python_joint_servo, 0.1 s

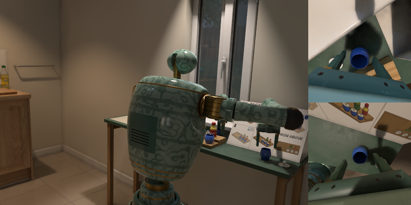R joints 93 70 -81 112 121 -109 48, 471 -356 862, 0 0 -100, 49 -87 0, 78. L joints 93 -4 -77 44 108 -112 37, 630 6 827, 0 1 -100, -72 -70 -1, 79. Torso joints 216. Base. Camera -964 -848 1314, 72 67 -17, 68 -73 3
right.servo_j([1.625, 1.228, -1.421, 1.959, 2.119, -1.907, 0.833])
right.gripper.move(0.078)
left.servo_j([1.615, -0.063, -1.348, 0.774, 1.891, -1.949, 0.650])
left.gripper.move(0.079)
torso.move(0.216)
base.move(0.000, 0.000, 0.000)

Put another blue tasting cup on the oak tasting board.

left.servo_j([1.590, -0.059, -1.351, 0.777, 1.858, -1.912, 0.630])
